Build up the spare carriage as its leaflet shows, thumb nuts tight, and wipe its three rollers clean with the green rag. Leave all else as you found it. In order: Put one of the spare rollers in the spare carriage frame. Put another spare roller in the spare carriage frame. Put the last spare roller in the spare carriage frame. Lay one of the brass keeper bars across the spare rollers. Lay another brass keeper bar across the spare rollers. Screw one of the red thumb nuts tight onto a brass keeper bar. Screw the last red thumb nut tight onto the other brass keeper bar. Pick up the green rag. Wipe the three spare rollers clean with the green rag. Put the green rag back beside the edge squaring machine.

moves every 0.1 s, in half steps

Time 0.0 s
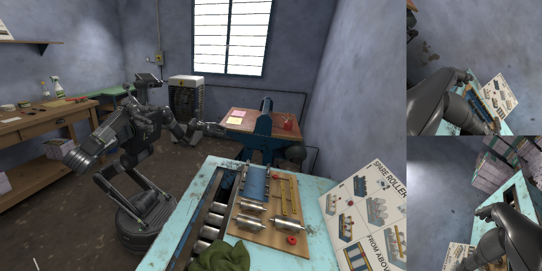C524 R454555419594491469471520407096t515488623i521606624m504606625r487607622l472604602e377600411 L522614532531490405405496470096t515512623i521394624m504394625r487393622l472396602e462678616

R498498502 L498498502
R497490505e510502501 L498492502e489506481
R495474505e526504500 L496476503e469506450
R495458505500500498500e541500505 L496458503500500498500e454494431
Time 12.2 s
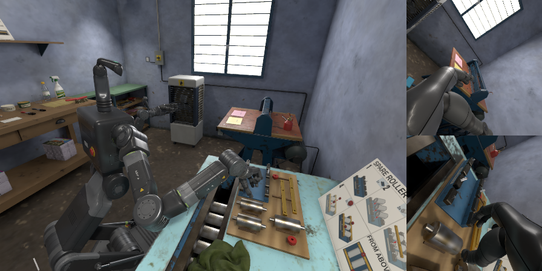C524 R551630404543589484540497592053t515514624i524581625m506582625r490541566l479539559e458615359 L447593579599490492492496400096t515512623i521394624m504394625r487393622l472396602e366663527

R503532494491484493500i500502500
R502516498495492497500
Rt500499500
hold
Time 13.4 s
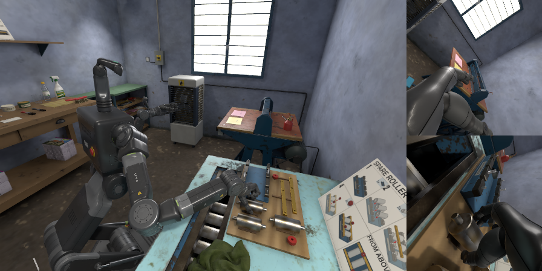C524 R552648402547587484533500594057t515511624i524583625m506583625r490540566l479539559e454620359 L447593579599490492492496400096t515512623i521394624m504394625r487393622l472396602e366663527

R498516502i500495500
R498506502t500504500i500498500
Rt501516498i500493499m500493498r500500498l500500498
Rt500502500i500498500m500498500r500500499l499500500
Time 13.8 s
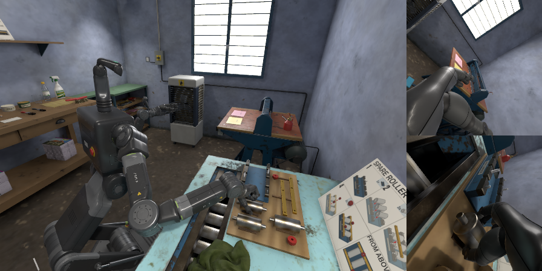C524 R552651402548587484533500594042t515519624i524575625m506577625r490540565l479539559e453620359 L447593579599490492492496400096t515512623i521394624m504394625r487393622l472396602e366663527

Rt501512498i500493499m500494499r500500498l500500499
Rt502527492i499487497m500485496r500500497l500501498
Rt504543483i498479495m500478492l501501497
Rr500500497
Rt504543482i498478494m499476491r500500497l501501498
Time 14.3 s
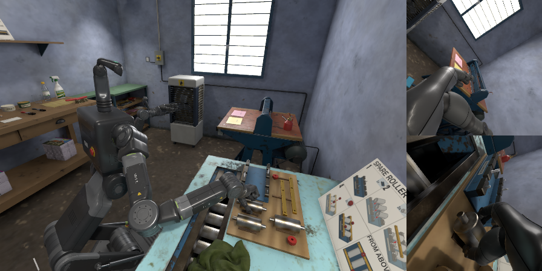C524 R552651402548587484533499595038t516521624i523573625m506576625r490540562l479540556e453621359 L447593579599490492492496400096t515512623i521394624m504394625r487393622l472396602e366663527

Rm499476492l500501498
Rr500500497l500500498
Rt503543482l500500498
Rr500501497l500501498
R500488502
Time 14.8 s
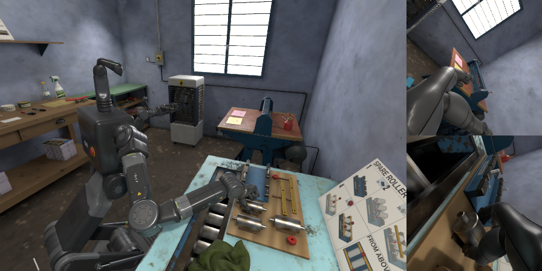C524 R552651402548587484533499595038t517521624i523572625m506575625r490540559l478541553e453621359 L447593579599490492492496400096t515512623i521394624m504394625r487393622l472396602e366663527

R500468502
R501438504r500501499l500500499
R501402510
R502386528t500543481i498479494r499501499
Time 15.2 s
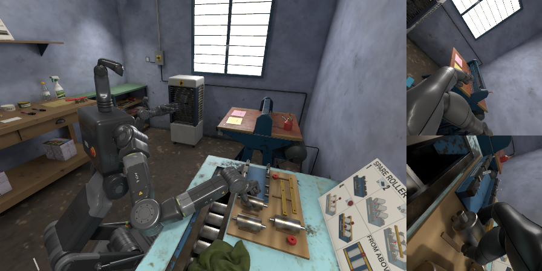C524 R553642402547587484533500595038t519521624i524573625m506575625r490542556l478542551e456618359 L448593579599490492492496400096t515512623i521394624m504394625r487393622l472396602e366663527

R509396553
R521428578
R531462593e561440516
R534482600t499543481r500501500
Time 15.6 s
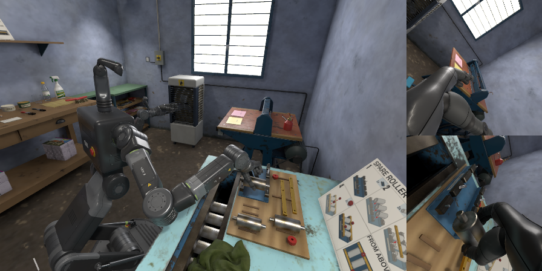C524 R557628416547587484533500594038t519521624i525573625m507575625r489542556l478541551e467608362 L447593579599490492492496400096t515512623i521394624m504394625r487393622l472396602e366663527

R532490601
R530492601
R530492603
R530492603
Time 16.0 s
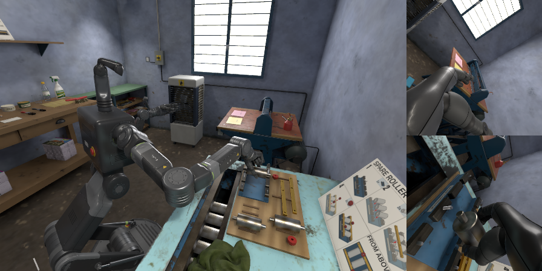C524 R564629435547587483533500594038t518521624i525573625m507575625r490543556l478541551e481592369 L448594579599490492492496400096t515512623i521394624m504394625r487393622l472396602e366663527

R530492601
R532490601e559418579
R532490599
R528496591t499543482
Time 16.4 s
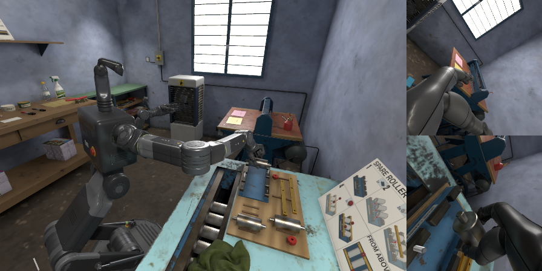C524 R572630458547587483533501595038t518521624i525573625m507575625r490543556l478541551e493575385 L448594579599490492492496400096t515512623i521394624m504394625r487393622l472396602e366663527

R522506572
R512516547
R505522522e512490533
R501516506e507492519
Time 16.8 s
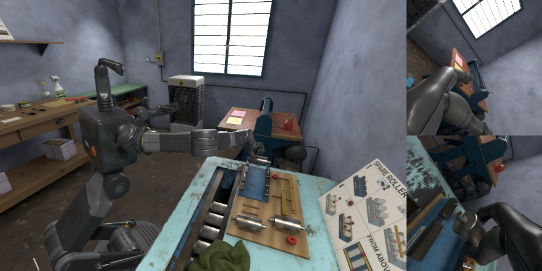C524 R576635469547587483533501595038t517521624i525573625m507575625r490543556l478541551e498570397 L448594580599490492492496400096t515512623i521394624m504394625r487393622l472396602e366663527

Re503494510
hold
hold
hold
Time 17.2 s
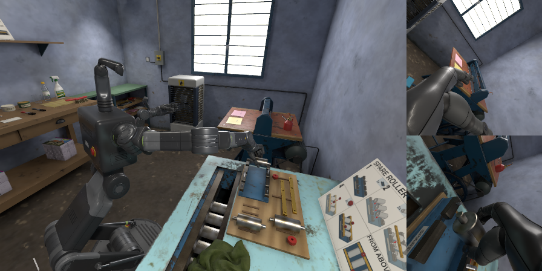C524 R576637469547587484533500595038t517521624i525572625m507575625r490543556l478541551e498569398 L448594579599490492492496400096t515512623i521394624m504394625r487393622l472396602e366663527

hold
hold
R494486497
hold
R492486499
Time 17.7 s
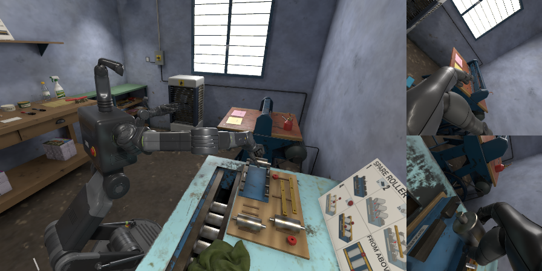C524 R576636469547587484533500595038t517521624i525572625m507575625r490543556l478541551e498569397 L448594579599490492492496400096t515512623i521394624m504394625r487393622l472396602e366663527

hold
hold
R494500499
R494510499500498498500
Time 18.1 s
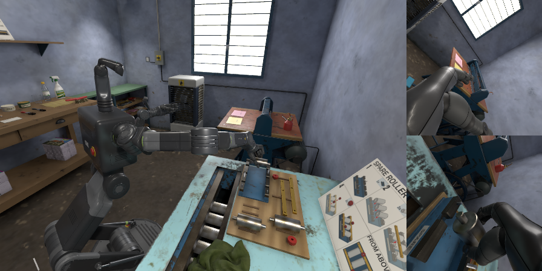C524 R576638469548586484533500595038t516521624i525572625m507575625r490543556l478541551e498569397 L448594579599490492492496400096t515512623i521394624m504394625r487393622l472396602e366663527

R494518497
R494516499
R494516501e506496515
R494514503e507492519
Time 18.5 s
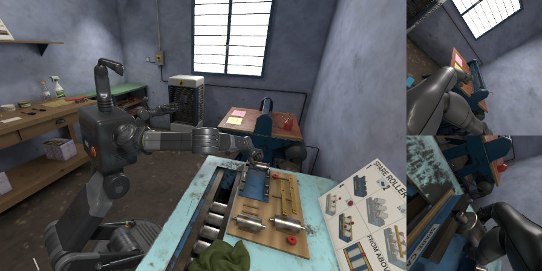C524 R576644468548586484532500595038t516521624i525572625m507575625r490543556l478541551e499570399 L448594579599490492492496400096t515512623i521394624m504394625r487393622l472396602e366663527

R494512501
R494512499m499476490
R494506501
hold
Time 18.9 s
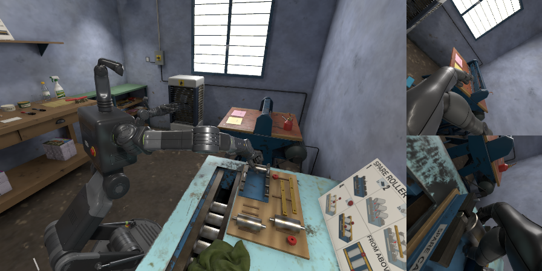C524 R576647468548586484532500595038t516521624i525572625m508575625r490543556l478541551e499570401 L448594579599490492492496400096t515512623i521394624m504394625r487393622l472396602e366663527

hold
R496500501t499533488i498485496m498481493
Rt499512497i499495499m499493498
Rt500499500i500501500m500501500
Ri500502500m501502500
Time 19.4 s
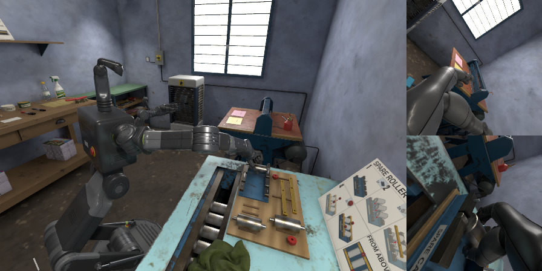C524 R576647469549586484532499595040t516519624i525572625m507576625r490543556l478541551e500570401 L447594579599490492492496400096t515512623i521394624m504394625r487393622l472396602e366663527

Rt500499500i500502500m501502500
Ri500503500m500502500
Rt500495500i500505500m500505500r500499501l500499501
Rt499492500i500507500m499506500r500500503l501499504
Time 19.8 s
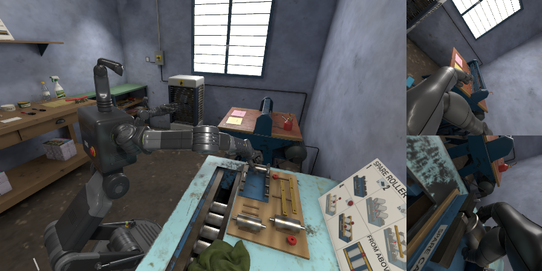C524 R576647469548586484532499595046t516517624i525576625m507579625r490543556l478541551e500570401 L448594579599490492492496400096t515512623i521394624m504394625r487393622l472396602e366663527

Rt499494500i499504500m499503500r500499504l500499503
Rt499498500m499500500l501499505
Rt500501500r500497504
Rt500502500m500499500r500498504l501499504
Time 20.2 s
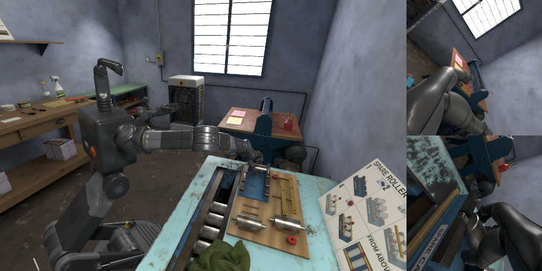C524 R576647468548586484532500595054t515512624i524580625m506582625r490540562l478539557e500570401 L448594579599490492492496400096t515512623i521394624m504394625r487393622l472396602e366663527

hold
Rr500500502
Rr500500502l500500501
hold
hold
hold
R498498500
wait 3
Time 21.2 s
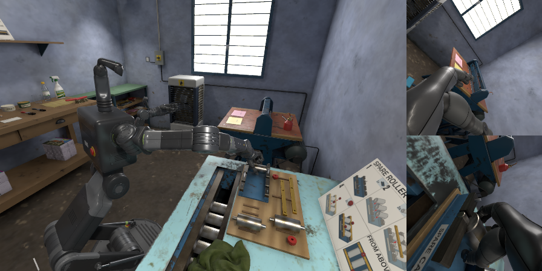C524 R576647468548586484532500595053t515513624i524580625m506581625r490540566l478539560e500570401 L448594579599490492492496400096t515512623i521394624m504394625r487393622l472396602e366663527

R498474500
R498446500
R498414500
R497400494t500498500i500503500m500502500
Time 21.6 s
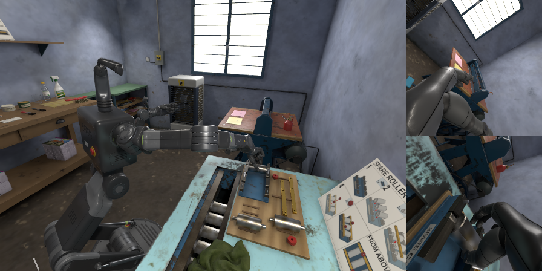C524 R576638468548586484532500595053t515513624i524580625m506581625r490540566l478539560e498568399 L448594579599490492492496400096t515512623i521394624m504394625r487393622l472396602e366663527

R498404470
R500424437
R504456409
R508482392
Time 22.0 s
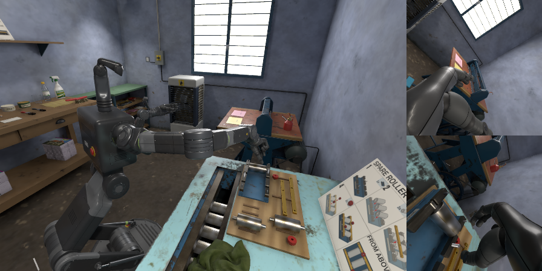C524 R576623457548586484532499595057t515511624i524583625m506583625r490540566l478539560e493569387 L447594579599490492491496400096t515512623i521394624m504394625r487393622l472396602e366663527

R507498386
R507498386498502500500
R507496388
R507498388
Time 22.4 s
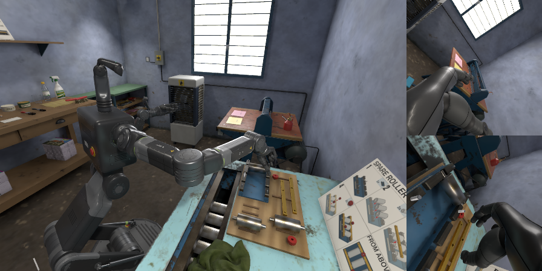C524 R578623436548586484532500595057t515511624i524583625m506583625r490540566l478539560e486584374 L447594579599490492491496400096t515512623i521394624m504394625r487393622l472396602e366663527

R507498386
R507498386e475556479
R507496386e480542487
R507496384e485528490
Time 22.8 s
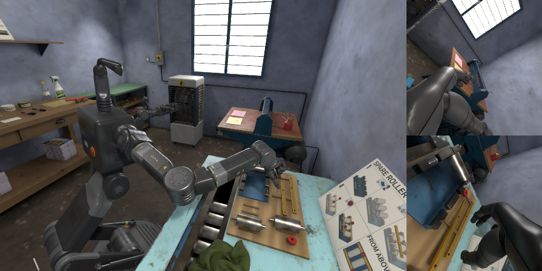C524 R579623409548586484532499595057t515511624i524583625m506583625r490540566l478539560e480597369 L447593579599490492492496400096t515512623i521394624m504394625r487393622l472396602e366663527

R507496388500502500500
R507502388
R507522400
R505542421498502500500
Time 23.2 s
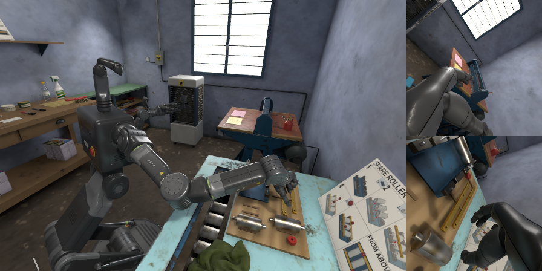C524 R581625387548586485532499595057t515511624i524583625m506583625r490540566l478539560e478601368 L447593579599490492492496400096t515512623i521394624m504394625r487393622l472396602e366663527

R504550453
R502544482498502500500
R500526498
hold
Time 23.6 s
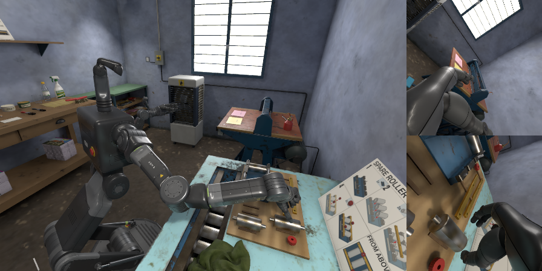C524 R581634380548586484533499594057t515511624i524583625m506583625r490540566l478539560e478603368 L447594579599490492492496400096t515512623i521394624m504394625r487393622l472396602e366663527

hold
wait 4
R501498504
hold
hold
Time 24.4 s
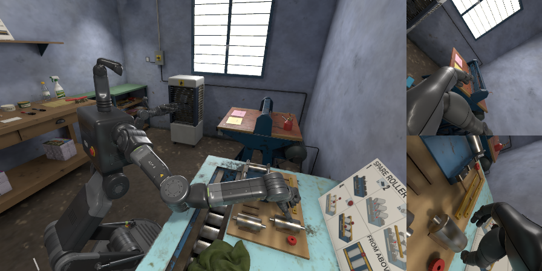C524 R582634380548586483533500594057t515511624i524583625m506583625r490540566l478539560e478603368 L447593579599490492492496400096t515512623i521394624m504394625r487393622l472396602e366663526

hold
R498518502
R498540502e496508499
R498552500
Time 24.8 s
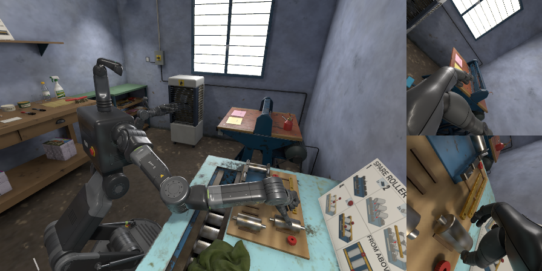C524 R582640380548586483533500594057t515511624i524583625m506583625r490540566l478539560e477604368 L447594579599490492492496400096t515512623i521394624m504394625r487393622l472396602e366663527

R498546500
R498540502
R498536502t500503500i500497500m500497500
R498526502t500505500i500494500m500495500
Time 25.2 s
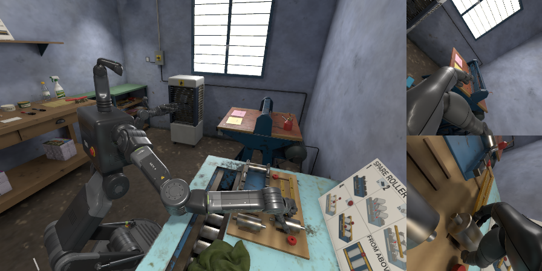C524 R582649380547586484533500594055t515512624i524582625m506582625r490540566l478539560e477607369 L447593579599490492492496400096t515512623i521394624m504394625r487393622l472396602e366663527

R498516502m500495500
Rt500505500i500498501m500498500
R498500502t501515498i499494500m500493499r500501498l501500498
Rt500502500i500499500m500498500r500501500l501500500
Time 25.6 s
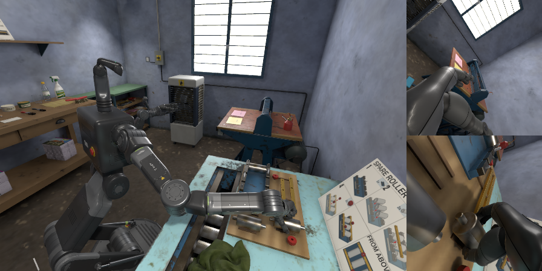C524 R582650380548586483533500594042t516519624i523575625m506577625r490540565l479539559e477608369 L447593579599490492492496400096t515512623i521394624m504394625r487393622l472396602e366663527

Rt500511498i500494499m500494498r500500499l500500499
Rt502527493i499488498m499486496r500500498l500500498
Rt504543484i498479495m499479493r500500497
R498496502t504542484i498481495m499479493r500500497l501501497
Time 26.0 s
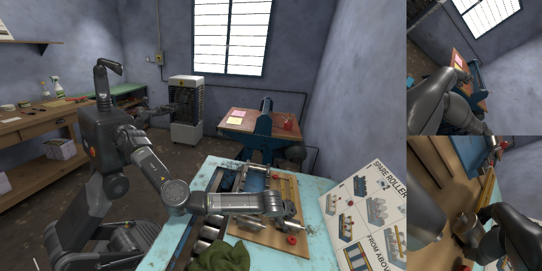C524 R582651380548586484533499594038t516520624i523572625m506575625r490540562l479539557e477608369 L447593579599490492492496400096t515512623i521394624m504394625r487393622l472396602e366663527

Rt504544482i498479494m499476492r500500497
Rl501501498
Rr500501497l500500498
Rl500500498
hold
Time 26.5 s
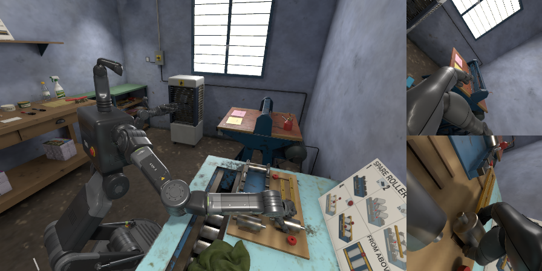C524 R582651380548586484533499594038t516521624i523572625m505575625r490541559l479540554e477608369 L447593579599490492492496400096t515512623i521394624m504394625r487393622l472396602e366663527

R498484502t503544481r500501498l500501498
R498464502
R499434506
R498400512t501544481i498478493r500501499l500501499
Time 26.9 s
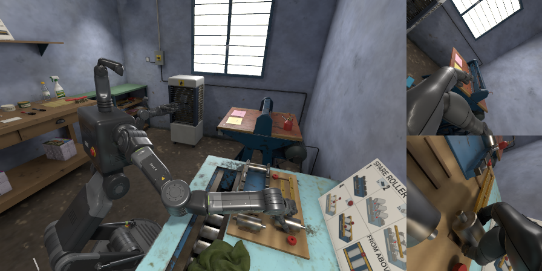C524 R582647380547587484533500594038t518521624i523573625m505575625r490542557l478541552e477607369 L448594579599490492492496400096t515512623i521394624m504394625r487393622l472396602e366663527

R488384530
R483398555
R481428581
R481460597t499544481r499501499e502486498
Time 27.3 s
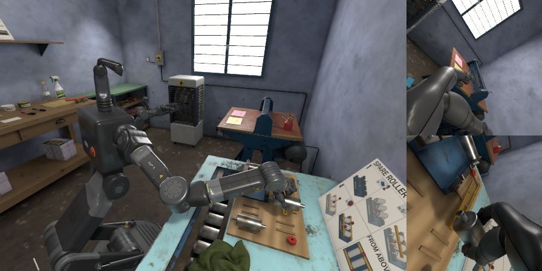C524 R580628390548586483533500594038t518521624i523573625m505575625r490542556l478542551e477603368 L447593579599490492492496400096t515512623i521394624m504394625r487393622l472396602e366663527

R478484604e502488498
R478492606e506484501
R476492608
R478490606
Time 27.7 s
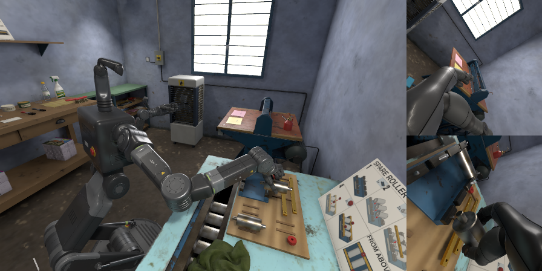C524 R577628412547586483534500594038t517521624i523573625m506575625r490543556l478542551e478600368 L448594579599490492492496400096t515512623i521394624m504394625r487393622l472396602e366663527

R476492608
R478492608
R478492604
R478492604
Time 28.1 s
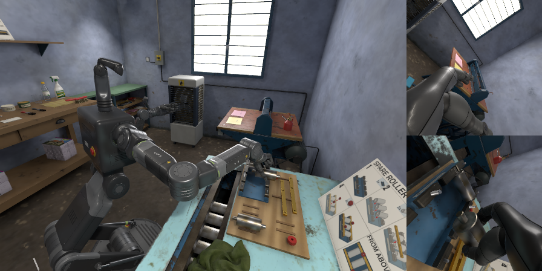C524 R573629434547586483533500594038t517521624i523573625m506575625r490543556l478542551e483590371 L448594579599490492492496400096t515512623i521394624m504394625r487393622l472396602e366663527

R478498594t499543482i498478494
R484508575e529448536
R488520548
R493526523
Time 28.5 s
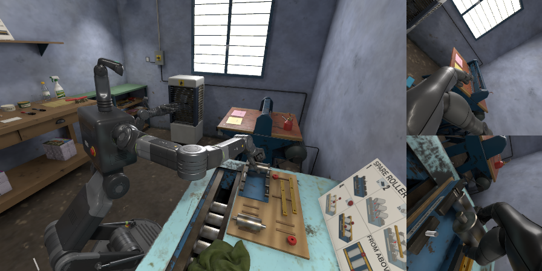C524 R570633450547587483533500594038t516521624i523573625m506575625r490543556l478542551e489578378 L448594580599490492492496400096t515512623i521394624m504394625r487393622l472396602e366663527

R495516507
R496500501
hold
hold
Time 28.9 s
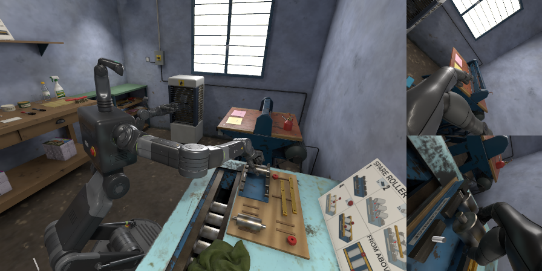C524 R570637451547586483533500594038t516521624i523572625m506575625r490543556l478542551e489577379 L448594579599490492492496400096t515512623i521394624m504394625r487393622l472396602e366663527

hold
hold
hold
R494488499
Rt499543482m500476491
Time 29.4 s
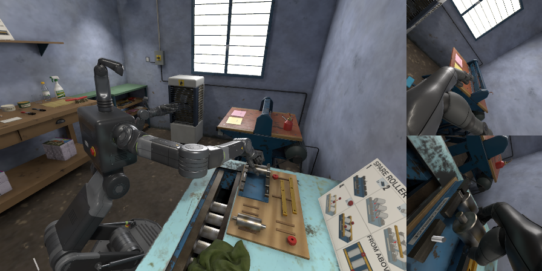C524 R570636451547586483533500594038t516521624i523572625m506575625r490543556l478542551e489578379 L448594579599490492492496400096t515512623i521394624m504394625r487393622l472396602e366663527

hold
hold
R494498501500496500500
R494510499500494500500
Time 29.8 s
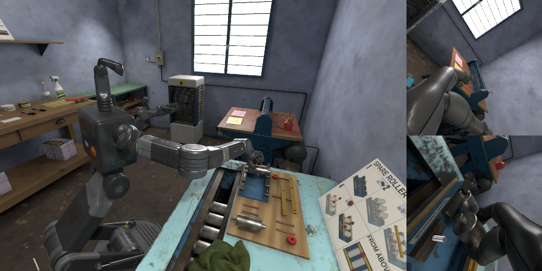C524 R570638451548586484532500595038t514521624i524572625m507576626r490543556l478542551e489578379 L448594579599490492492496400096t515512623i521394624m504394625r487393622l472396602e366663527

R494516499
R494516501t501542483i498480494m499476491
R494514501
R494516501
